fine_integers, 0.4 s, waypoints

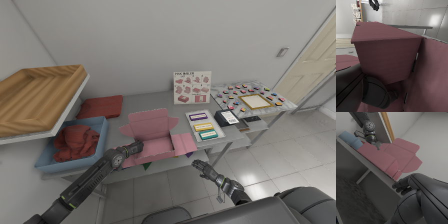R 320 -240 790, 55 45 -70, 55 43 72, 81, tips 12 -10 103, 18 89 104, 3 89 105, -10 89 102, -23 86 87. L 514 96 861, 71 3 -70, 1 100 5, 0, tips 13 -38 102, 17 -50 106, 3 -45 104, -10 -43 101, -23 -45 91. Base. Camera 127 -17 1522, 69 -15 -70, -21 -98 0
32008,-24025,78981,11502,23651,10066,8060,1229,-1015,10323,1757,8879,10433,323,8892,10529,-1033,8940,10223,-2296,8590,8679,51377,9588,86083,344,23529,504,0,1335,-3779,10197,1725,-4960,10555,292,-4530,10377,-1039,-4341,10118,-2285,-4455,9139,0,0,0

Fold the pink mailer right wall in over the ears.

31546,-25379,75820,12232,22689,9816,8008,1239,-1098,10358,1752,8869,10459,325,8938,10526,-1031,8978,10225,-2322,8831,8520,51403,9570,85150,422,23523,558,0,1524,-5039,9681,1705,-3750,10117,326,-4259,10248,-1038,-4409,10064,-2291,-4459,9138,2,-1,0
